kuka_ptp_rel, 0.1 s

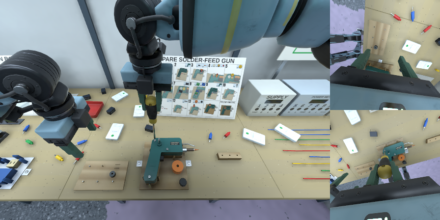R joints 146 5 -101 86 -62 85 82, 464 38 251, 1 0 -100, -9 -100 0, 31. L joints 127 57 -88 127 -80 95 -19, 397 235 178, 0 0 -100, 100 0 0, 80. Torso joints 393. Base. Head 0 45. Camera 200 0 499, 71 0 -71, 0 -100 0

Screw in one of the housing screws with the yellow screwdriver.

R: PTP_REL {A1 -1.51, A2 0.36, A3 1.81, A4 -0.16, A5 -1.33, A6 1.12, A7 -12.10}
R: GRIP(0.3)
